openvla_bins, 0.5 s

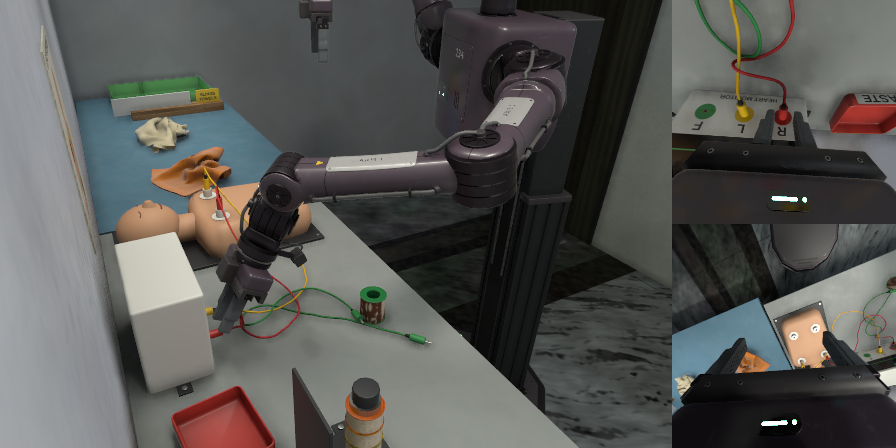R -40 -411 1211, 0 87 49, 17 48 -86, 110. L -195 165 876, -45 86 23, 45 44 -78, 27. Base. Camera 1448, 1 -87 -49

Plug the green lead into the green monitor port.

128 128 128 128 128 128 255 160 60 102 128 128 128 62 128 128 128
